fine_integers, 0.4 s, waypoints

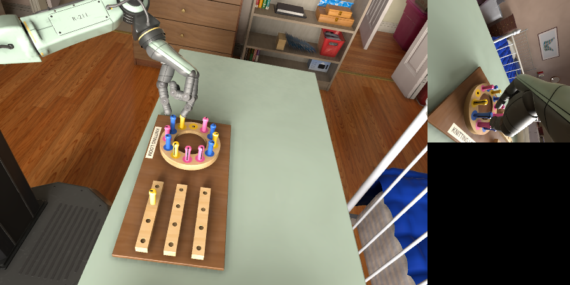R 464 114 104, 4 -53 -84, 100 1 5, 10, tips 19 36 149, 21 77 150, 8 53 87, -13 48 79. Camera 573 -467 582, 0 71 -70, 98 13 13
46375,11350,10413,18885,18813,-4992,1009,1915,3569,14860,2088,7701,15024,839,5276,8679,-1340,4840,7923

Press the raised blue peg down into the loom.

46769,11134,11303,17587,22225,-3397,1059,1928,3609,14864,2083,7678,15022,738,5275,8915,-1339,4843,7951
